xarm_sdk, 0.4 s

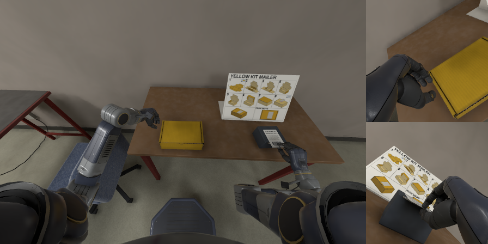R 409 -512 78, 86 3 -51, 51 1 86, 0, tips 16 39 122, 17 54 123, 6 43 73, -10 40 65, -21 39 59. L 490 137 163, 0 -26 -97, -98 18 -4, 16, tips 15 -31 125, 21 -62 126, 4 -62 125, -12 -63 122, -28 -65 109. Base. Head 0 52. Camera 108 0 664, 62 0 -78, 0 -100 0
right.set_servo_cartesian([409.4, -512.2, 78.4, 120.9, -0.1, 91.7])
right.set_gripper_position(0)
right.move_thumb(15.8, 39.1, 122.4)
right.move_index(17.1, 54.0, 123.2)
right.move_middle(6.1, 43.5, 73.1)
right.move_ring(-9.7, 40.4, 65.2)
right.move_little(-21.0, 39.1, 58.6)
left.set_servo_cartesian([490.2, 137.4, 163.2, -177.4, -14.9, -101.0])
left.set_gripper_position(141)
left.move_thumb(14.8, -31.2, 124.6)
left.move_index(20.7, -62.3, 125.7)
left.move_middle(3.9, -62.1, 125.2)
left.move_ring(-12.2, -63.1, 121.6)
left.move_little(-27.6, -65.0, 109.4)
base.move(0.0, 0.0, 0.0)
head.move(-0.1, 51.5)

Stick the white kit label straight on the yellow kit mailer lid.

right.set_servo_cartesian([409.5, -512.4, 78.4, 120.9, -0.1, 91.7])
right.move_thumb(19.8, 68.1, 107.4)
right.move_index(22.6, 26.4, 107.7)
right.move_middle(6.1, 43.5, 68.7)
right.move_ring(-9.7, 40.3, 60.5)
right.move_little(-20.2, 40.2, 55.2)
left.set_servo_cartesian([490.2, 137.3, 163.1, -177.4, -14.9, -101.0])
left.set_gripper_position(139)
left.move_thumb(14.6, -31.2, 124.5)
left.move_index(20.6, -62.5, 125.7)
left.move_middle(4.0, -62.5, 125.8)
left.move_ring(-12.3, -63.0, 121.6)
left.move_little(-27.5, -65.6, 109.4)
